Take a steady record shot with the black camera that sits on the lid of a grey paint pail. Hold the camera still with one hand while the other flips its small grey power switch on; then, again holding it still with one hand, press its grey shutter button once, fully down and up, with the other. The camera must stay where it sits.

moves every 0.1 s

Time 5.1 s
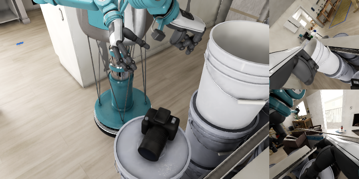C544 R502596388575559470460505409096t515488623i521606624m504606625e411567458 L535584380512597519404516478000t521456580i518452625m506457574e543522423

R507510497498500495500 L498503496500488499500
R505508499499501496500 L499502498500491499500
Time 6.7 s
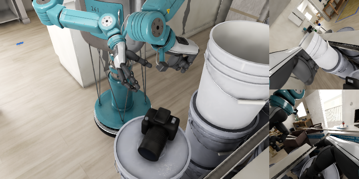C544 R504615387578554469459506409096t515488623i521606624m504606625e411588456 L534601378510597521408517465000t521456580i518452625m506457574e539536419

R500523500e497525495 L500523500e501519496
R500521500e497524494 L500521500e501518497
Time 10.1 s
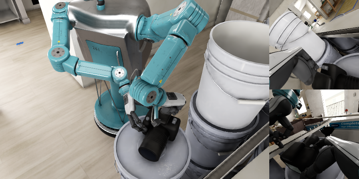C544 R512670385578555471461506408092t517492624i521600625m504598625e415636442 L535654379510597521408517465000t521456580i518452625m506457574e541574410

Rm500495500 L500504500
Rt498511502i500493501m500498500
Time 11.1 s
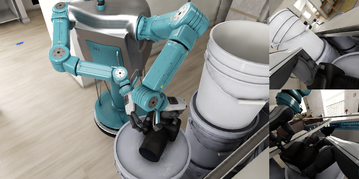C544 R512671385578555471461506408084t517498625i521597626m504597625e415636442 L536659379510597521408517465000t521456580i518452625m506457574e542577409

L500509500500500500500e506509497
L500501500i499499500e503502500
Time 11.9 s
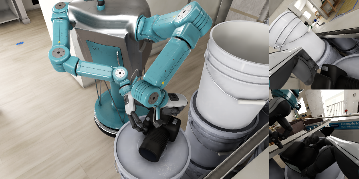C544 R512671385578555470461506408084t517498625i521597626m504597625e415636442 L536654379510597521408517465000t521456580i518453624m506457574e544577410

L494494500500501500500
L486489500499502501500
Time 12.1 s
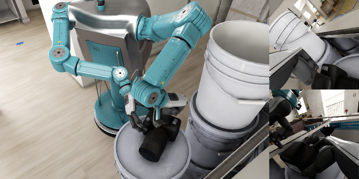C544 R512671385578555470461506408084t517498625i521597626m504597625e415636442 L535653379510597521408517465000t521456580i518452625m506457574e544576410

L474488501499504503500
L465492502498505504500
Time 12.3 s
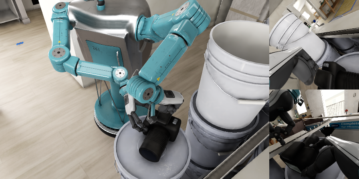C544 R512671385578555470461506408084t517498625i521597626m504597625e415636442 L530651379509598520407515468000t521456580i518452625m506457574e542574411

L460497501498505504500
L460501501498505504500e481500493
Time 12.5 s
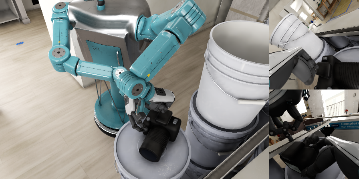C544 R512671385578555471461506408084t517498625i521597626m504597625e415636442 L522650379507598517405512471000t521456580i518452625m506457574e537573410

L465506501499504504500e487507491
L473511502499503503500e492510491
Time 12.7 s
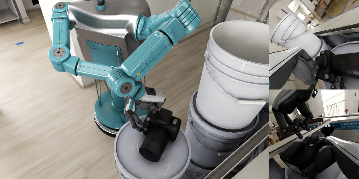C544 R512671385578555471461506408084t517498625i521597626m504597625e415636442 L514651379505599516404509474000t521456580i518452625m506457574e534574408

L484515501499502502500e496511492
L492516500e497510493
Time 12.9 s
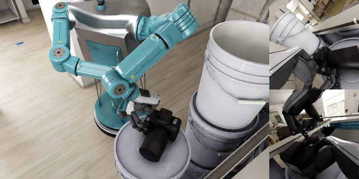C544 R512671385578555471461506408084t517498625i521597626m504597625e415636442 L510654380504599516403508476000t521456580i518452625m506457574e533576406

L498514500e499508495
L499511500
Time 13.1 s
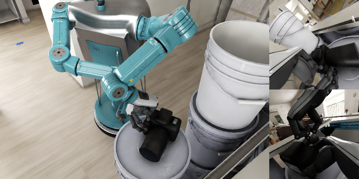C544 R512671385578555471461506408084t517498625i521597626m504597625e415636442 L510657380504599515403508476000t521456580i518452625m506457574e532578405

L500509500
L500507500
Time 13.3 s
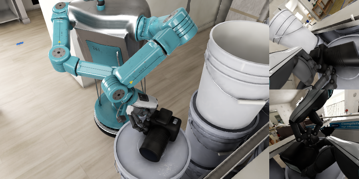C544 R512671385578555471461506408084t517498625i521597626m504597625e415636442 L510659380504599515403507476000t521456580i518452625m506457574e532579405

L500503500
L500498500
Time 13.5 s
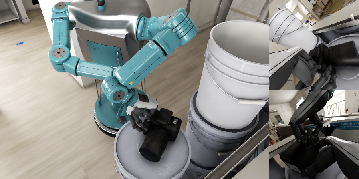C544 R512671385578555471461506408084t517498625i521597626m504597625e415636442 L510660380504599515403508476000t521456580i518452625m506457574e532579404

L500491500
Rt498523501i500485502 L500485500i499500500
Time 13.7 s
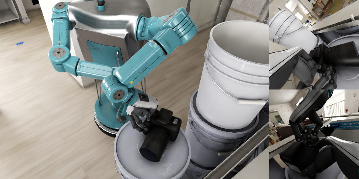C544 R512671385578555471462506408084t517498625i521597626m504597625e416636442 L510658380504599515403507476000t521456580i518452625m506457574e532579405

L499479500
Rt499517501i500489501m500492500 L499474500
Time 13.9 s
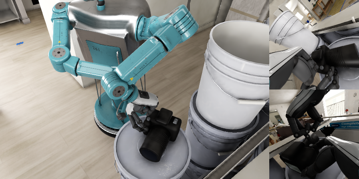C544 R512671385578555471461506408084t517498625i522597626m504597625e415636442 L510654380504599515403507476000t521456580i517452625m506457574e533577406

Rt500506501i499496501m500497500 L500470501
Rt500499500i499501500m500501500 L501468503
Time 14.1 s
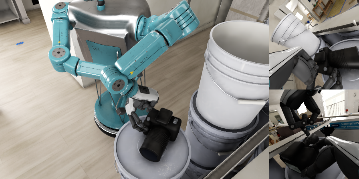C544 R512671385578555471461506408085t517497625i522597626m505597625e415636442 L510648380504599515403507476000t521456580i517452625m506457574e534574408

Rt500499500i499502500m500502500 L502469505e508489510
Rt499499500i500502500m499502500 L503472507
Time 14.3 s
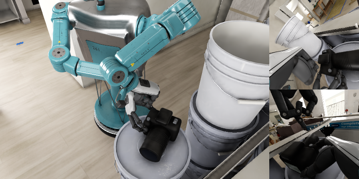C544 R512671385578555471461506408089t518495624i522600626m505598625e415636442 L510641381504599515403507476000t521456580i517452625m506457574e535571410

R498499500t499499500i500502500m499502500 L503476508
R497496501t499495499i500504499m500506500 L503480508
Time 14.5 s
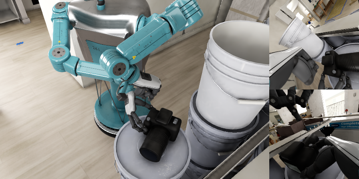C544 R512671385578555471461506408092t518494624i522602625m504599625e415636442 L511636383503599515403507476000t521456580i517452625m506457574e537569413

R493488502t498493498i499504499m500507500e491500499 L503485507
R489479503i499504499e486501498 L502488506
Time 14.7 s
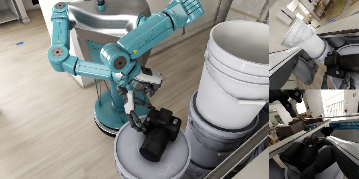C544 R510669385578555471461506408096t517491624i522604625m504604625e414636442 L511632384504599515403507476000t521456580i517452625m506457574e538568414

R485471504t498497499i500502499e481495497 L501492504
R483466504e480485495 L501495502
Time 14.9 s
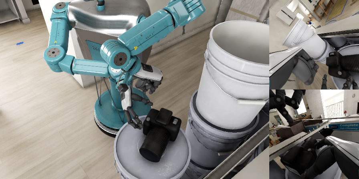C544 R507663386578555470461506408096t516488623i521605624m504606625e410635441 L512630385504599515403507476000t521456580i517452625m506457574e538567415

R484469504e482478495 L501497501
R488476504e486481496
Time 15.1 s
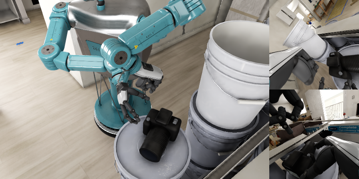C544 R504656387578555470461506408096t515488623i521602625m504606625e406631440 L512629385504599515403507476000t521456580i517452625m506457574e539567416

R493487502
hold
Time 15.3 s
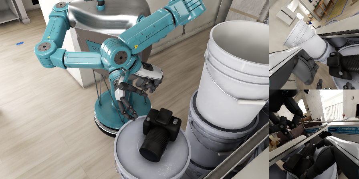C544 R502653388578555470461506408096t515488623i521602625m504606625e404628440 L512629385504599515403507476000t521456580i517452625m506457574e539567416

R500499500i500504499 L500500500
hold
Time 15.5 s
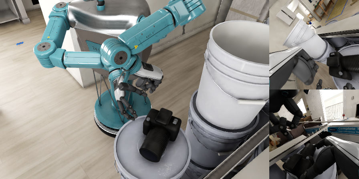C544 R502652388578555470461506408096t515488623i521603625m504606625e404628440 L512629385504599515403507476000t521456580i517452625m506457574e539567416

hold
hold
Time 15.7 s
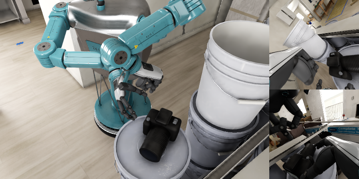C544 R502652388578555470461506408096t515488623i521606624m504606625e404628440 L512629385504599515403507476000t521456580i517452625m506457574e539567416

hold
hold
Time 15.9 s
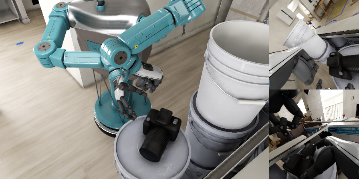C544 R502652388578555470461506408096t515488623i521606624m504606625e404628440 L512629385504599515403507476000t521456580i517452625m506457574e539567416

hold
hold
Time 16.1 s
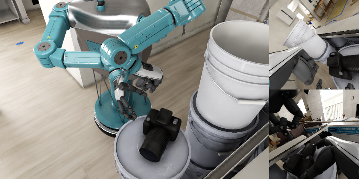C544 R502652388578555470461506408096t515488623i521606624m504606625e404628440 L512629385504599515403507476000t521456580i517452625m506457574e539567416

hold
hold
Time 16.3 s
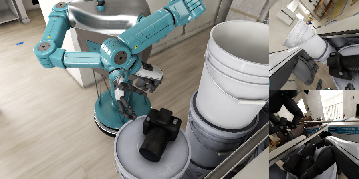C544 R502652388578555470461506408096t515488623i521606624m504606625e404628440 L512629385504599515403507476000t521456580i517452625m506457574e539567416

hold
hold
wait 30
done
